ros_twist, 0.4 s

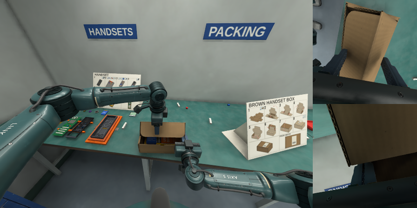R 486 -129 104, 99 -1 -10, 1 100 1, 2. L 491 10 164, 15 0 -99, 99 0 15, 75. Base. Camera 117 3 552, 82 2 -57, 3 -100 0

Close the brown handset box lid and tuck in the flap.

right_twist: {linear: {x: 0.000, y: 0.000, z: 0.000}, angular: {x: 0.00, y: 0.00, z: 0.00}}
right_gripper: {position: 0.000}
left_twist: {linear: {x: 0.001, y: 0.000, z: -0.002}, angular: {x: 0.00, y: -0.01, z: 0.00}}
left_gripper: {position: 0.045}
cmd_vel: {linear: {x: 0.000, y: 0.000}, angular: {z: 0.000}}
